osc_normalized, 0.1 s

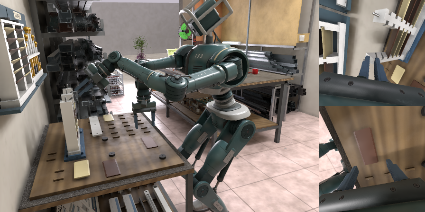R 420 63 99, 1 1 -100, 100 -3 1, 74. L 704 72 308, 82 -2 -58, -58 0 -82, 13. Base. Camera 700 1107 532, -31 -90 -30, -94 34 -3

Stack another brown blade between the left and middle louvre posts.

[-0.008, 0.001, -0.062, -0.003, 0.008, 0.007, -0.35, 0.000, 0.000, 0.000, 0.000, 0.000, 0.000, 0.76, 0.000, 0.000, 0.000]
